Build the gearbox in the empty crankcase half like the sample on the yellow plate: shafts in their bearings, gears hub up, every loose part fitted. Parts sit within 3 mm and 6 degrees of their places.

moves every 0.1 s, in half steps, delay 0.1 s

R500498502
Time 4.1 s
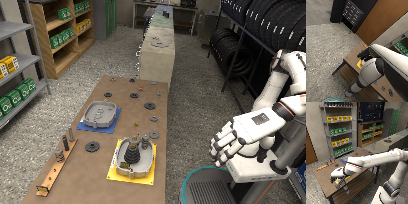C534 R588622358500600500401500483136t521485675i530648677m506649678r482650673l460647646e663569463

Ri499500500m500498500
Ri497500500m500473498r500485502l500497502
Ri494500500m501437479r501441491l502469509
Ri493500499m502424446r502417458l509424494
Rm503447440r503431425l510415454
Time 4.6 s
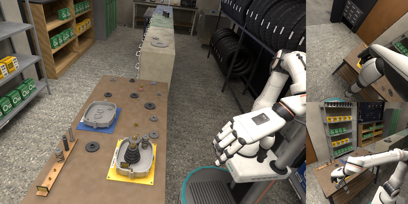C534 R588622358500600500401501483109t521484675i524647677m507583653r483587660l464607655e663569463

Rm502479458r502470436l506447436
Rm501495485l501488453
Rm500498491r501500492l500502479
Rm500500494r501500497
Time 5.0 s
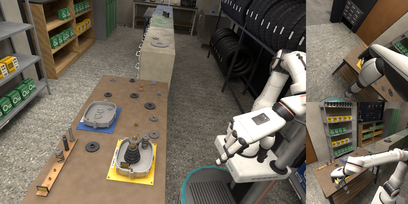C534 R588622358500600500401500483097t521484675i522643678m509562610r486557596l469555589e663569463

Rm500500495l501500497 B504499500
Rl501500498 B516497500
B531494500
B543492500
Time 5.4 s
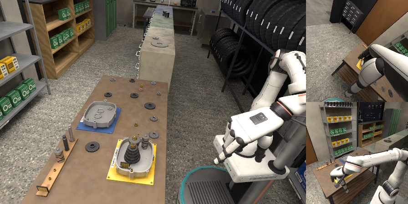C534 R581622358500600500401500483097t521484675i522643678m509562606r486557594l470555585e656569463

B551490500
B555489499
B553489499
B548491500
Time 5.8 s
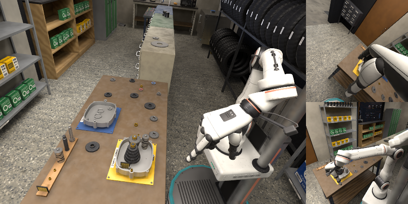C534 R557622359500600500401500483097t521484675i522643678m509562606r486557594l470555585e632569464

B537493500
B524495500
hold
hold
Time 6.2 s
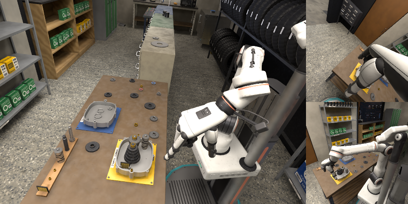C534 R545622360501600500401501483097t521484675i522643678m509562606r486557594l470555585e620569465

hold
hold
hold
hold
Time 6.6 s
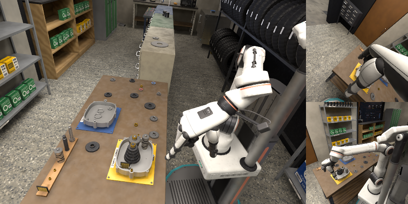C534 R546622360500600500401500483097t521484675i522643678m509562606r486557594l470555585e621569464

hold
R490504522t500503501i500499500
R480510544500502500500t500508501i500493500
R470516564500504500500t500511501i500491499
R462520578500506502500t500512500i500492499
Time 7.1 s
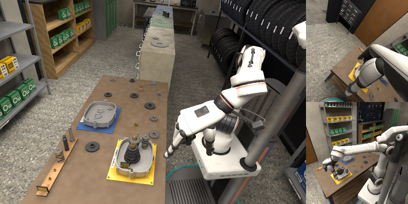C534 R543624366501600500401501484087t522490677i522636679m509562606r486557594l470555585e624570468

R459524590500506502500t499512500i499492499
R459524596500506502500t500513500i500488500
R459524594500506502500t500513500i500487500
R459526596502508502500t500512500i500487500
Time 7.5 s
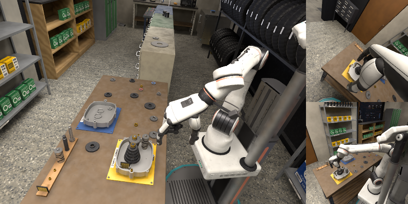C534 R534629385500600500401500488065t521506677i522623678m509562606r486557594l470555585e634573474

R459526596502508502500t500511500i500488492
R461526598502508502500t500510496i500488485
R461528598502508502500t500509491i502488480
R463528598502506502500t501510483i501495490
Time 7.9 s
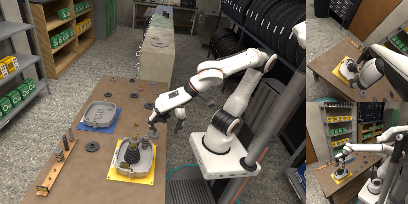C534 R525635406500600499400500493041t522521674i522605666m509562606r486557594l470555585e644575472

R465528598502506502500t501506487i501497494
R465526598504508502500t500504490i500498498
R465528598504508502500t501505493
R467530600502508502500
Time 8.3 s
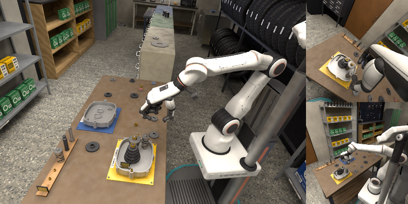C534 R517641428500600500400500498029t522530658i523599656m509562606r486557594l470555585e649575463

R469528600502508504500t500501500
R471528598502506504500t499500503i500497499m500500499r500501499l500500499
R471528598502506502500t500499500i500499500m500501500r499500500
R473528600504508500500t500500499i500499500m500500499
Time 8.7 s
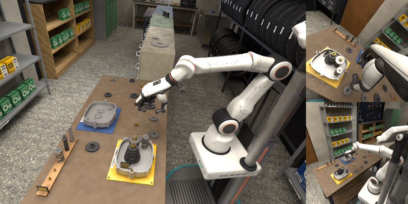C534 R510648450499600499400499503026t522533657i524598656m509562605r486557593l470555585e646574453

R475528600504508502500t501503497i501497499m500500497r500500497l500501498
R475530598502508502500t501502499i500501500m500500501r500501500l501500500
R475530600502508502500r500500501
R477530600504508502500m500500502
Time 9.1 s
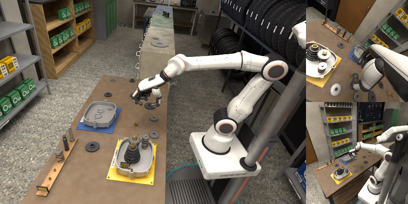C534 R504654472499600499400499509024t523535654i524597656m509562604r486557593l470556584e635571448

R481530600504506502500l500500501
R481530602502506502500
R481528602502508502500
R483530600502508502500
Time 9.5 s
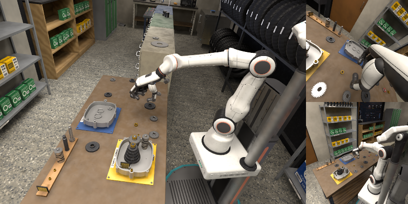C534 R500661495498600499401498514024t524535655i524599656m509562605r486557594l470555585e622569451

R485530600502508502500
R487530602504508502500
R489530600504506502500
R491532602502506502500
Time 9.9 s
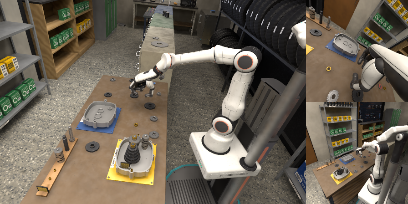C534 R497668517497600500402498519024t524535655i524599656m509562605r486557594l470555585e609569459

R491532602502508500500
R493530602502508500500
R495530602502508502500
R497530600504508502500
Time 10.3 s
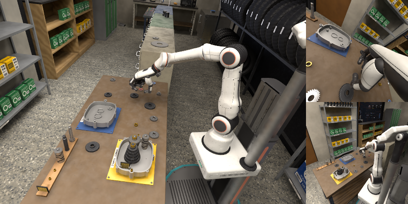C534 R495675540498600500403498524024t524535655i524599656m509562605r486557594l470555585e598572472

R499530600504508502500
R501530600502508502500
R503532602502508502500
R503532602502508502500
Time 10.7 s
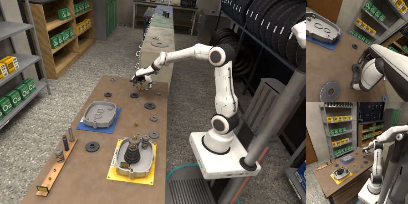C534 R496682563497600500405497530024t524535655i524599656m509562605r486557594l470555585e591578486

R505532600504508502500
R507530598504508502500
R508528586502506502500
R508524572502506502500
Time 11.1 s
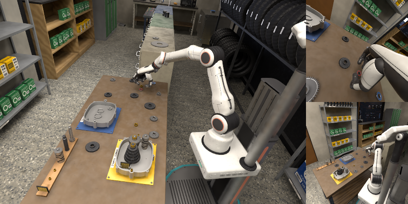C534 R497689585497600500406497535024t524535655i524599656m509562605r486557594l470555585e586587500

R504512540
hold
hold
hold
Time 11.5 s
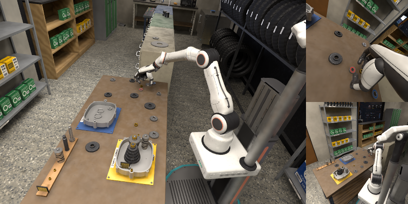C534 R498692593496600501407496537024t524535655i524599656m509562605r486557594l470555585e585590503

hold
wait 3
R500496498
hold
hold
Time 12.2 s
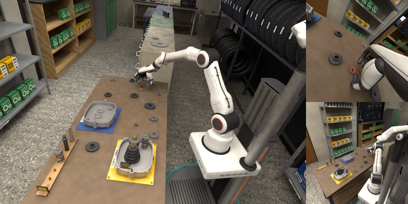C534 R498692593496600501407496537024t524535655i524599656m509562605r486557594l470555585e585590503

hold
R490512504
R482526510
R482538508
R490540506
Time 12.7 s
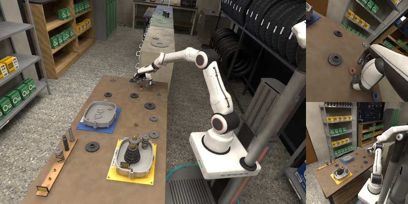C534 R495696594496600501407496537024t524535655i524599656m509562605r486557594l470555585e582593506

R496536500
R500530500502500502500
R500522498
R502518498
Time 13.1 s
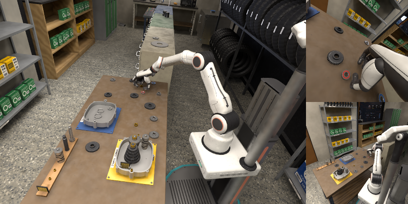C534 R494704595496600501407496537024t524535655i524599656m509562605r486557594l470555585e581596508

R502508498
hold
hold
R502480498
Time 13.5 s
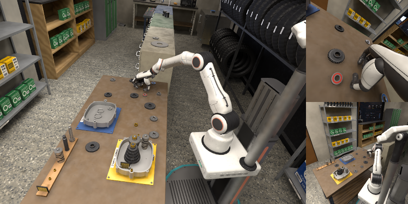C534 R494706595496600502407496537024t524535655i524599656m509562605r486557594l470555585e581596508

R506462492
R518450476
R530452460
R544464442
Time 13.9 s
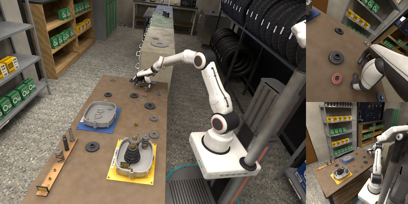C534 R497698591495600502407495537024t524535655i524599656m509562605r486557594l470555585e585589502

R552480432
R548492434
R538498446
R524502468
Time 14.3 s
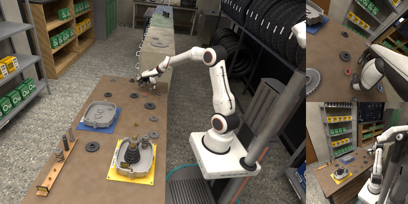C534 R507694578495600503407494537024t524535655i524599656m509562605r486557594l470555585e592580491

R508500488
hold
R500500498
hold
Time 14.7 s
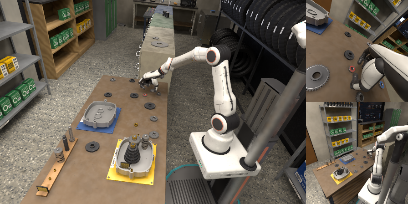C534 R509694575496600502407495537024t524535655i524599656m509562605r486557594l470555585e593580490

hold
R488508500
R478520500
R478528500
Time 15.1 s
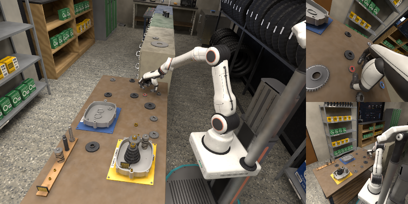C534 R507696575496600501407496537024t524535655i524599656m509562605r486557594l470555585e591581492

R486530498
R494530498
R498526498
R500520498
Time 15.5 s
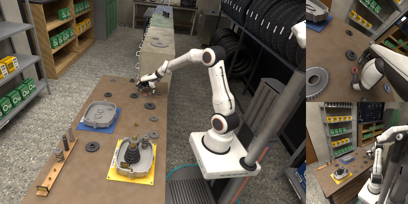C534 R504703576496600501407496537024t524535655i524599656m509562605r486557594l470555585e588584495

R502514498
R502508498
hold
hold
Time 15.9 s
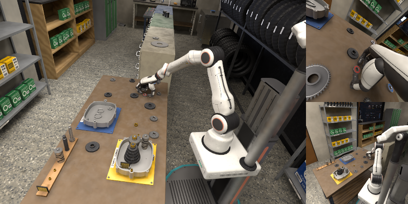C534 R504706576496600501407496537024t524535655i524599656m509562605r486557594l470555585e587584496

hold
hold
R500502498
R500504498
R500504498
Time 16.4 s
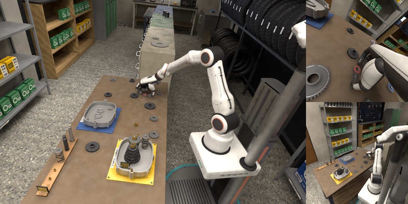C534 R504707576496600502407496537024t524535655i524599656m509562605r486557594l470555585e587585496

R502504498
R502504498
R502506498
R500504498
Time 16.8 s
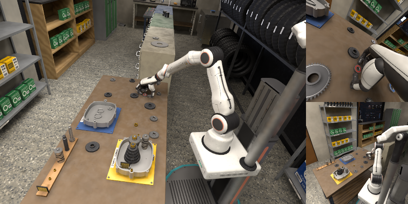C534 R504708576496600501407496537024t524535654i524599656m509562605r486557594l470555585e587585497

R500498498
hold
Rt500499500
hold
R502498498
hold
Rt500500501
R500492500
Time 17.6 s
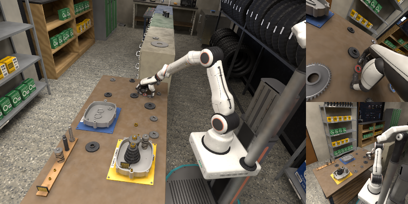C534 R504708576496600501407496537025t524534654i524599656m509562605r486557594l470555585e587585497

R500484500
R502486500
hold
hold
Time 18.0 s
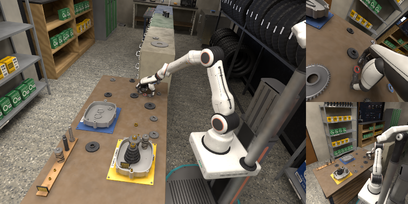C534 R504706576496600502407496537025t524534655i524599656m509562605r486557594l470555585e587584496

R500498498t500502499i500499500
Rt500506499i500495500
hold
Ri500495500
Ri501495500
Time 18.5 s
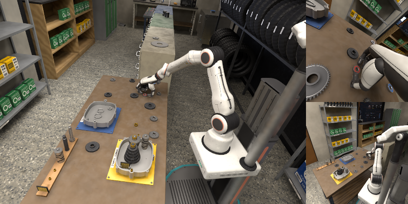C534 R504706576496600502407496537018t524539654i524595656m509562605r486557594l470555585e587584496

Rt501501500i501495500
Rt501502500i501495500
Rt500503500i500495500
Rt500501500i500498499l500500499
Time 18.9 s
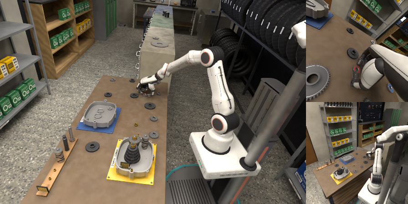C534 R504706576496600502407496537014t524541655i525590657m509562605r486557594l470555585e587584496

Rt500506498i501493497m500500496r500501496l501501497
Rt501510496i502489495r500500496l501501496
Rt501511495i502489494m500500495r500500496l501501496
Rt501513495i502487494m500500495r500500496l501501496
Rr500500496
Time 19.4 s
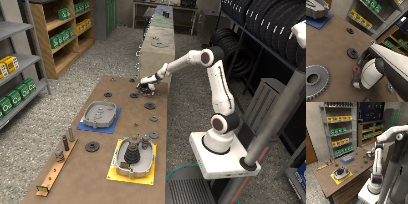C534 R504706576496600502407496537014t524541655i525590657m509562599r486557589l470557580e587584496

Rm500500496r500501496l500501497
Rm500500496r500501496l500501497
R500490496
R496476492m500500496r500501496l500501497
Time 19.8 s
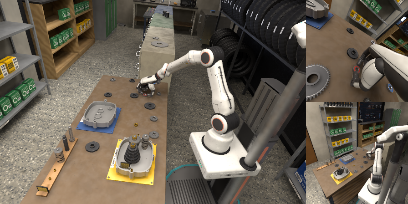C534 R504705576496600501407496537014t524541655i525590657m509562594r486558584l469558576e588584496

R486466484
R476462474498502502500m500501497r499501497l500501497
R466460462498506502500
R456462452498506500500m500502498r499502499
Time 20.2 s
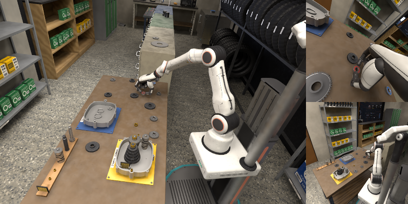C534 R499698571495600501408495539014t524541655i525590657m509563590r486559580l469559573e588581491

R444462442496506502500
R438462436496508502500
R432464428496508502500
R428468424496508502500
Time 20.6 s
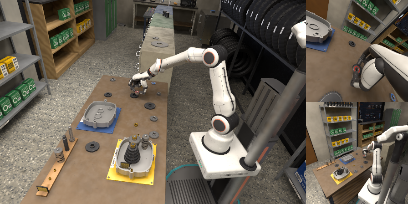C534 R485690557494600498411495544015t524541655i525590657m509564589r485560580l469559572e586579483

R428472426496510504500
R428474424496510504500
R428478424496510504500
R426480424496510504500
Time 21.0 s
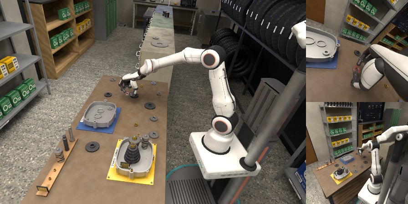C534 R468685540492600496414495551015t524541655i525590657m509564589r485560580l469559572e582578477

R426484424496510504500
R428488424496508504500
R426492422494508504500
R426498424494510504500
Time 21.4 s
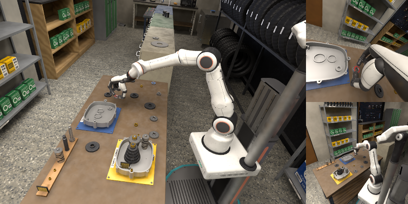C534 R451683523489599492418495557015t524541655i525590657m509564589r485560580l469559572e575581473

R426510426496510504500
R428522426496510506500
R444536442498508504500
R464548460498504504500
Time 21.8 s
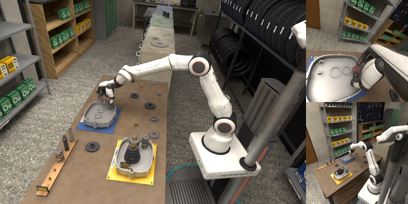C534 R435688508487599491422496563015t524541655i525590657m509564589r485560580l469559572e565586469

R482540478498502504500
R496518494
hold
hold
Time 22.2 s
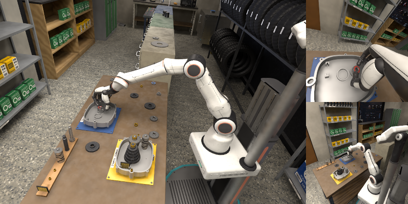C534 R432693505486598490423495563015t524541655i525590657m509564589r485560580l469559572e561589469

hold
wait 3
R504496502
hold
hold
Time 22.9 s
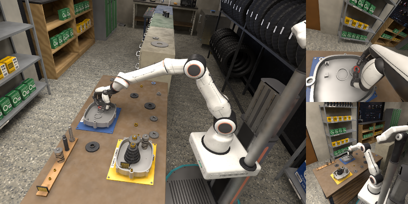C534 R432693505485598490423495563015t524541655i525590657m509564589r485560580l469559572e562589469

hold
R500506500496500498500
R498514500494500498500
R500516500
R502510498498500500500
